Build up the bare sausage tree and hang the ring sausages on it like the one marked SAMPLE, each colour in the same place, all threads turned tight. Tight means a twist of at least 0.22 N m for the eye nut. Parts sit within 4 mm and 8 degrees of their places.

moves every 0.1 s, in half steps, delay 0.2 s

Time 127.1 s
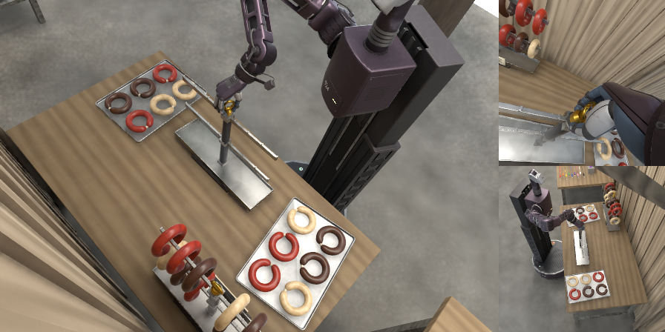C560 R509711417504600492408500461018t513522604i520552605m505553605r491536547l482535543e521637491

hold
R503502499500506500500
R503502499500514500500
R503502499500526500500e498492474
R503500499500534500500
R503500499500540500500
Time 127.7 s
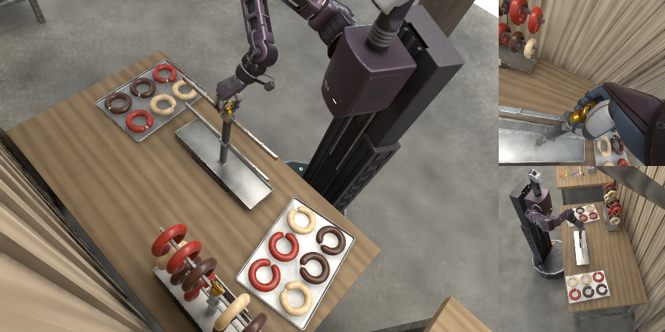C560 R509711418503600491406500466018t513522604i520552605m505553605r491536547l482535543e521637490

R503502499500542500500
R503502499500542500500e505480451
R503500499500540500500e514468446
R503500499501532498500e518468453
R503502499501524498500t501510498i499496499m500495498
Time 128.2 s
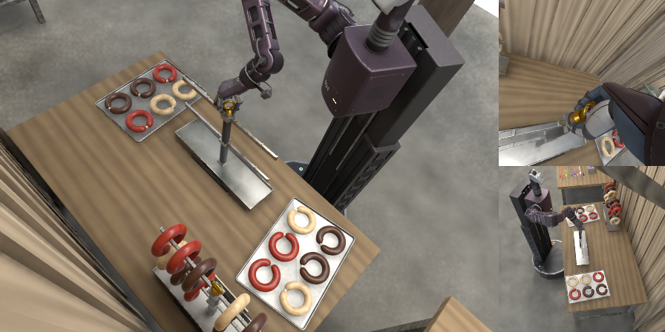C560 R509711418500600490400500497018t513522604i520552605m505553605r491536547l482535543e520634481

Rt501503500i500499500m500498500
Rt500499500i500501500m500501500
Rt500497500i500503500m500503500
R503500499502500501500t500495500i500505500m500505500
Rt500484500i501519500m500517500r500499503l501498502
